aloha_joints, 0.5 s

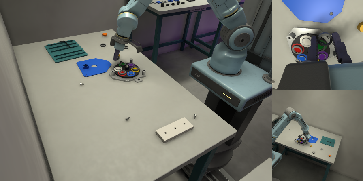R joints 31 38 3 108 -13 22 3, 539 -259 59, 23 -14 -96, -50 -87 0, 30. Torso joints 530. Base. Camera 924 502 543, -44 -65 -62, -85 52 6
[0.533, 0.655, 0.055, 1.887, -0.234, 0.379, 0.057, 0.41, 0.530, 0.000, 0.000, 0.000]

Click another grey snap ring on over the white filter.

[0.379, 0.666, -0.006, 1.920, -0.214, 0.332, 0.175, 0.27, 0.530, 0.000, 0.000, 0.000]
